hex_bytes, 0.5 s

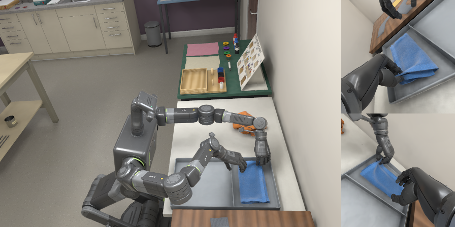R 180 1152 985, 9 100 0, 100 -9 1, 36, tips 15 21 125, 20 73 125, 4 73 126, -12 73 121, -27 75 110. L 325 1250 1086, -1 100 -7, 10 7 99, 1, tips 15 -36 125, 22 -53 126, 4 -51 125, -13 -47 122, -28 -49 109. Base. Camera 1305, -8 61 79, 99 13 0

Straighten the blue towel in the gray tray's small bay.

8008008008008008009F28008008008008008008008008008008008008008008007EC7F4797800800800FFF800800800800800800800800800800800800800800800800800800
